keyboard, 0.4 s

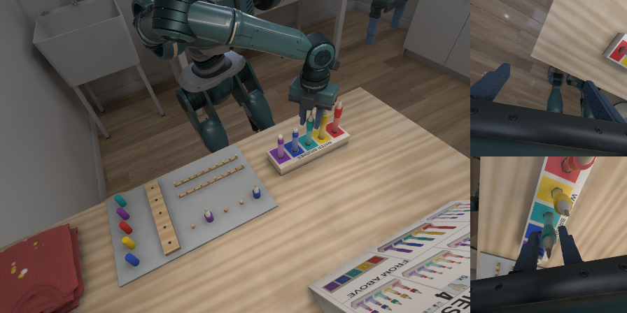R 137 515 547, 0 100 0, 85 0 -52, 30. L 374 396 767, 0 100 0, -78 0 -62, 110. Base. Camera 640, -11 75 65, 99 14 0

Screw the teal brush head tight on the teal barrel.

R> q51
